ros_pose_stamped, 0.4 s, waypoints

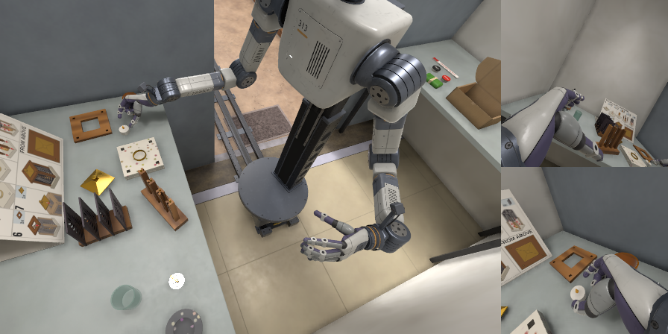R 600 -401 57, 70 18 -69, 26 -97 0, 33, tips 15 13 125, 15 80 126, 6 44 74, -10 41 66, -21 39 60. L 384 360 257, 43 -88 -19, -85 -34 -40, 96, tips 15 12 123, 21 -106 124, 4 -106 125, -13 -107 122, -28 -104 102. Base. Camera 689 373 855, -40 -35 -85, -79 60 12
right_pose: {position: {x: 0.6005, y: -0.4012, z: 0.0569}, orientation: {x: -0.910, y: -0.119, z: -0.393, w: 0.050}}
right_gripper: {position: 0.0332}
right_thumb: {thumb_x: 0.0152, thumb_y: 0.0134, thumb_z: 0.1247}
right_index: {index_x: 0.0152, index_y: 0.0797, index_z: 0.1256}
right_middle: {middle_x: 0.0062, middle_y: 0.0436, middle_z: 0.0744}
right_ring: {ring_x: -0.0097, ring_y: 0.0406, ring_z: 0.0658}
right_little: {little_x: -0.0212, little_y: 0.0389, little_z: 0.0598}
left_pose: {position: {x: 0.3838, y: 0.3599, z: 0.2567}, orientation: {x: 0.558, y: -0.534, z: 0.598, w: 0.217}}
left_gripper: {position: 0.0960}
left_thumb: {thumb_x: 0.0150, thumb_y: 0.0120, thumb_z: 0.1231}
left_index: {index_x: 0.0211, index_y: -0.1056, index_z: 0.1242}
left_middle: {middle_x: 0.0040, middle_y: -0.1062, middle_z: 0.1253}
left_ring: {ring_x: -0.0126, ring_y: -0.1069, ring_z: 0.1215}
left_little: {little_x: -0.0281, little_y: -0.1044, little_z: 0.1022}
base: {forward: 0.0000, left: 0.0000, turn_left: 0.000}

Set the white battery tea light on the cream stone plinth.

right_pose: {position: {x: 0.6157, y: -0.3973, z: 0.0253}, orientation: {x: -0.911, y: -0.114, z: -0.394, w: 0.038}}
right_gripper: {position: 0.0287}
right_thumb: {thumb_x: 0.0152, thumb_y: 0.0184, thumb_z: 0.1247}
right_index: {index_x: 0.0152, index_y: 0.0747, index_z: 0.1257}
right_middle: {middle_x: 0.0062, middle_y: 0.0438, middle_z: 0.0749}
right_little: {little_x: -0.0206, little_y: 0.0389, little_z: 0.0595}
left_pose: {position: {x: 0.3841, y: 0.3599, z: 0.2565}, orientation: {x: 0.558, y: -0.534, z: 0.597, w: 0.217}}
base: {forward: 0.0000, left: -0.0002, turn_left: 0.000}
